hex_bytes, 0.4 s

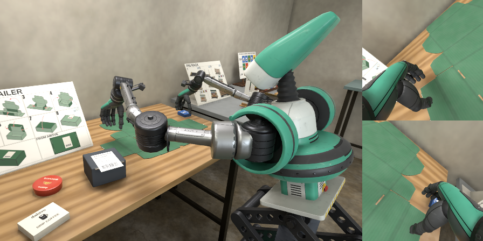R 42 450 1325, 6 100 -7, -70 9 71, 83, tips 15 -3 125, 21 96 126, 4 96 126, -13 96 122, -28 97 106. L -261 428 1001, 7 99 -8, 69 -10 -71, 50, tips 15 -14 124, 21 -79 125, 4 -80 125, -12 -80 122, -28 -82 109. Base. Camera 1308, 2 36 93, 100 -6 0

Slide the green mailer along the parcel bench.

7D887DA678008008006308018AE8017FF74D8007FF74180180074F8007FF7708277ED67DB138008008007AC800800800800800800800800800800800800800800800800800800
